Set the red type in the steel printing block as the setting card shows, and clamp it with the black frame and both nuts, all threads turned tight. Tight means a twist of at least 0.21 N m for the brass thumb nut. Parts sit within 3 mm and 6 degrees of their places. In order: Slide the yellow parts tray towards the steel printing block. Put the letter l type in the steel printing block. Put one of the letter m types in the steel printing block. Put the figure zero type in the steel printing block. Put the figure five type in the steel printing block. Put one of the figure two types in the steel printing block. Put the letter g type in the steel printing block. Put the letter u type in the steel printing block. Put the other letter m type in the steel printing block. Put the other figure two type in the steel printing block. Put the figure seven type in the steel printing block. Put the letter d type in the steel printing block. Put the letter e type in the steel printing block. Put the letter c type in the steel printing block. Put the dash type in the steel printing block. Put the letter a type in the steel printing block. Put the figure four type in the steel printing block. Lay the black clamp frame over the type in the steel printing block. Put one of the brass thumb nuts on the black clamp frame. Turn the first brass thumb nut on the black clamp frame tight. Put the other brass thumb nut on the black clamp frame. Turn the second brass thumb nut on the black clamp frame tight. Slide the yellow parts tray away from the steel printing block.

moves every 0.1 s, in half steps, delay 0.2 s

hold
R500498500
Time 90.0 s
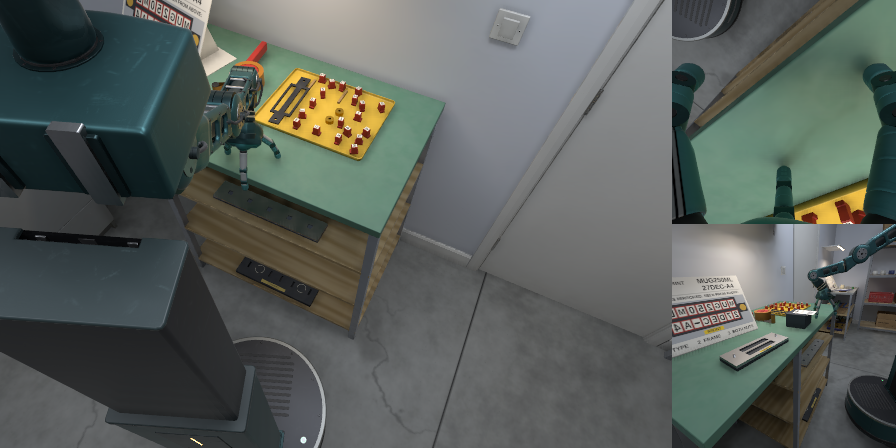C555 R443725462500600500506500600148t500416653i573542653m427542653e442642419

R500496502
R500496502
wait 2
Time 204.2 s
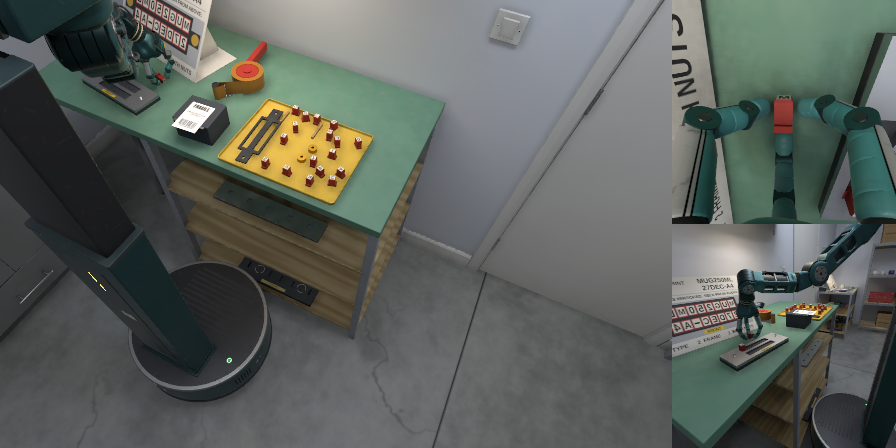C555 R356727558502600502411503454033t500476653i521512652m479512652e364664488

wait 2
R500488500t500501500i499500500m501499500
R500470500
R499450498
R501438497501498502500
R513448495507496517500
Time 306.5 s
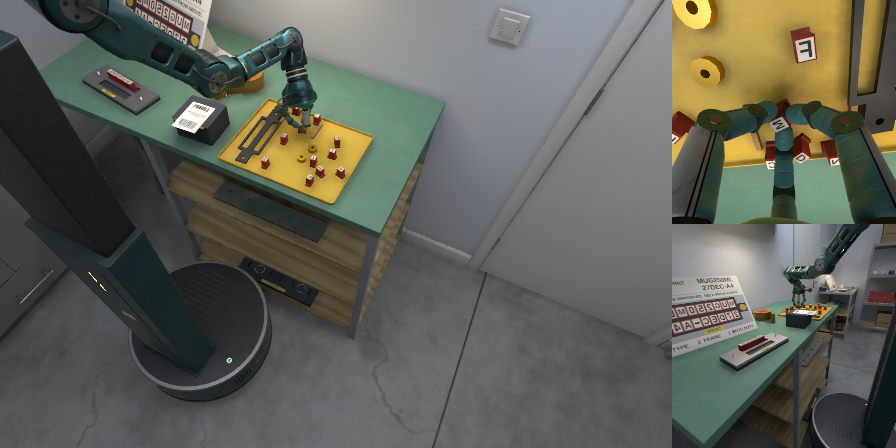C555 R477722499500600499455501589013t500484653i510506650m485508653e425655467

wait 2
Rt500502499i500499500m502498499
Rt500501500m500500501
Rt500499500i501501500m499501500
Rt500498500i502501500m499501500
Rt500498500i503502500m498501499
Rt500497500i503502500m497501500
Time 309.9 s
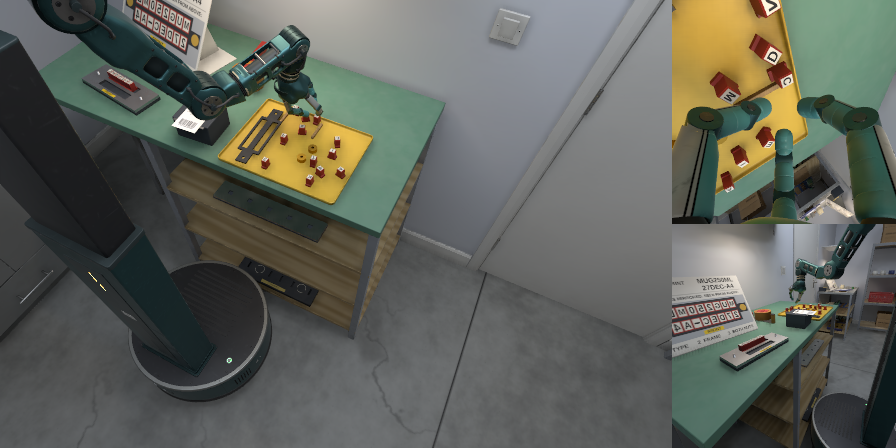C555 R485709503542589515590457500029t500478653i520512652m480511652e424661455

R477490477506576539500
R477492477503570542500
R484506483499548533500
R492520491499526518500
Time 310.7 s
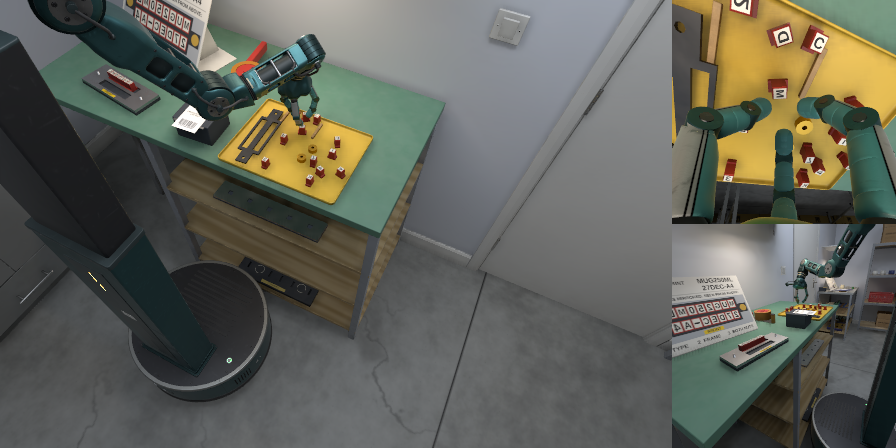C555 R478711497513599499582488444029t500478653i520512652m480511652e429659453

R500504500
R501522502
R503538501
R503542501
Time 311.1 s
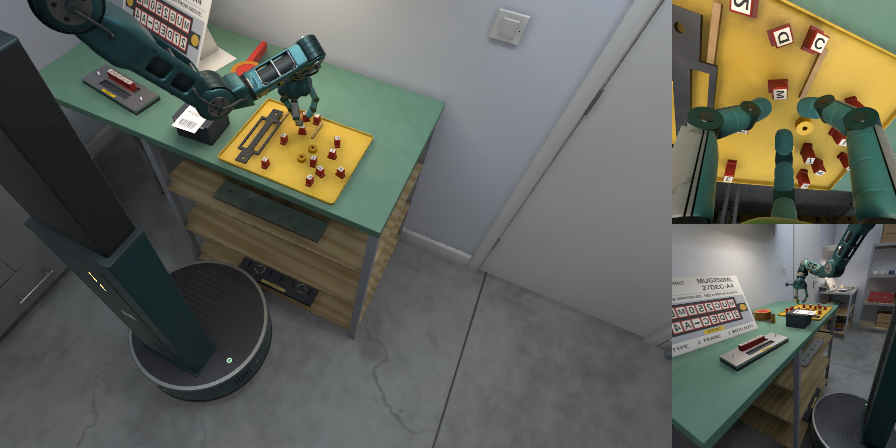C555 R478713498513599499582488443029t500478653i520512652m480511652e429659453

R500536500
R500530500
R500526500
R500514500
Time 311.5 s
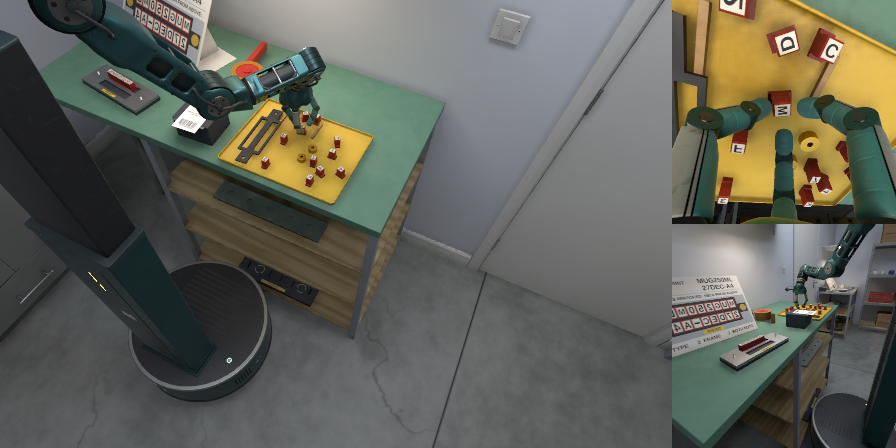C555 R479721498513599499582488444029t500478653i520512652m480511652e429659453

hold
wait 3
Rt500506500i495497500m505497500
Ri491495500m509495500
Rt500506500i494497500m504497500
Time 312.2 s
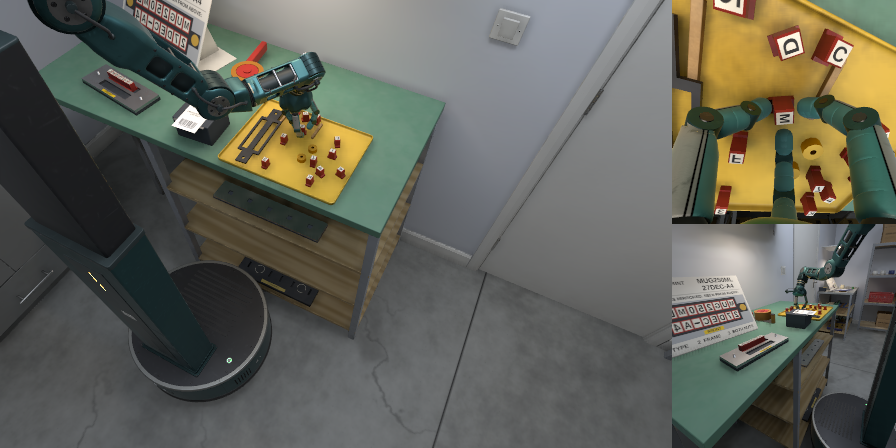C555 R479723498514599499582488444029t500478653i520511652m480511652e429659453

Rt500501500i500500499m505497500
Rt500504498i495497497m503498498
Rt500506497i493496496m504498497
R500492500m503498498
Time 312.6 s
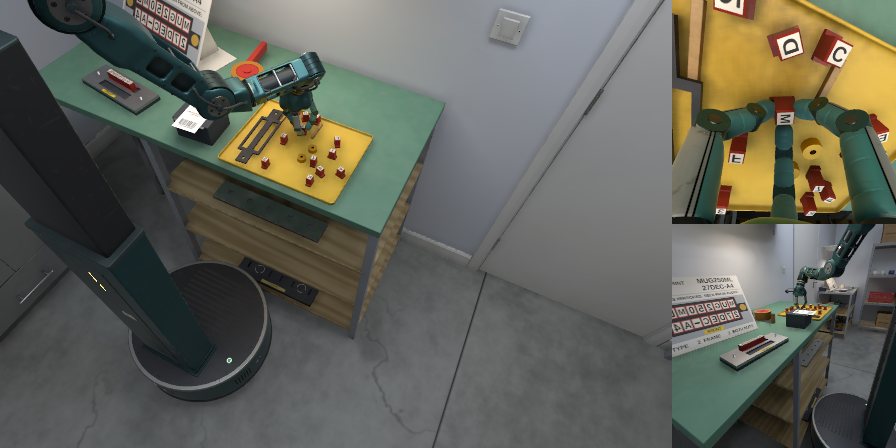C555 R479723498514599499582488444018t500482653i517510653m487507653e429659453

R500476500i493496498
R491454504502500499500
R479432511504504498500
R450432526504506498500
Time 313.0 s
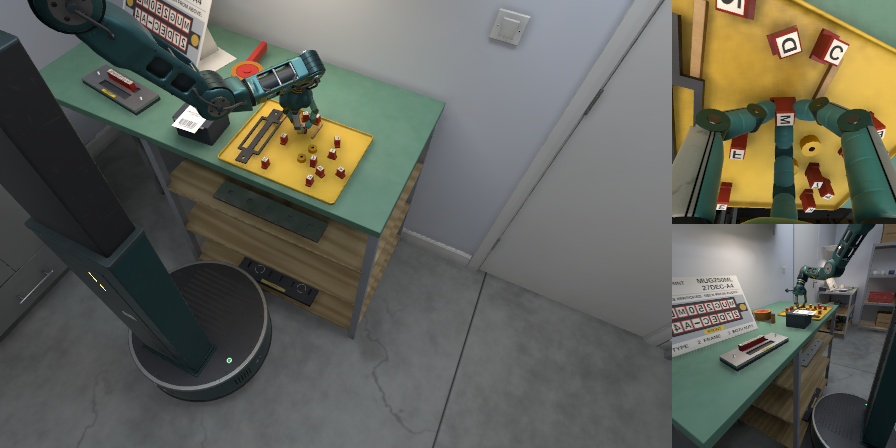C555 R479719498514599499582488443015t500483653i516509653m490506651e429660453

R411452542503504501500
R387472550504498505500
R379482554505492507500
R378488550503486507500
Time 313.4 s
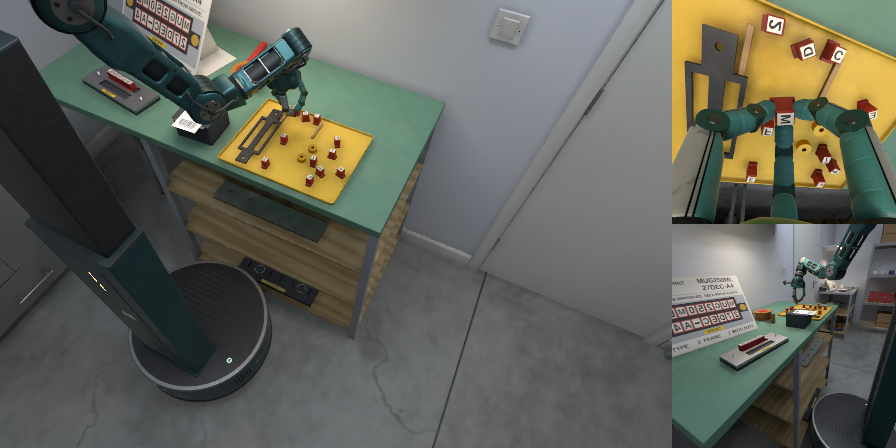C555 R464707505514599502580490441014t500483653i516509653m490506651e419664453

R379490547501480508500
R377492544501476508500
R376494542501474508500
R374494541501472508500
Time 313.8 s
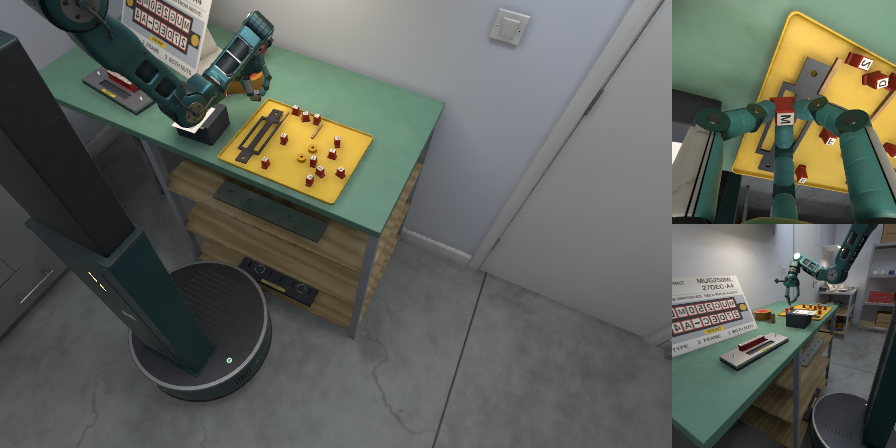C555 R434704517508600505588495453014t500483653i516509653m490505651e408667455

R372492537501468508500
R373492534501466506500
R374494532500464504500
R374494530500462504500
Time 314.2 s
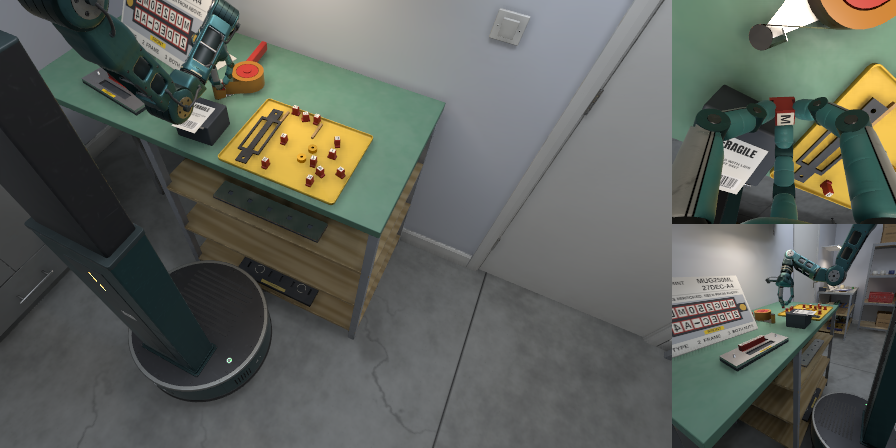C555 R409702524503600506596499472014t500483653i516509653m490506651e400667459

R373494528502460504500
R371498524501460502500
R369500523502460499500
R370506523503458497500
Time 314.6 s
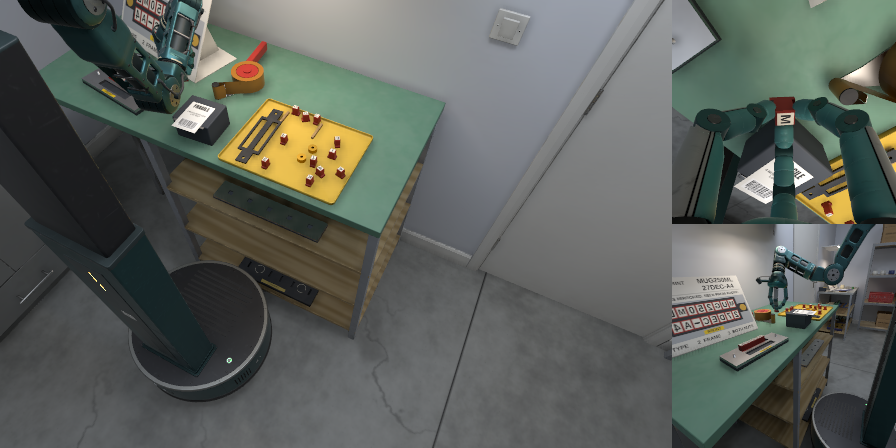C555 R381701530499600506600501501014t500483653i516509653m490505651e391665466

R373516519501456493500
R397530513501462491500
R435542506499472494500
R468538503500484496500
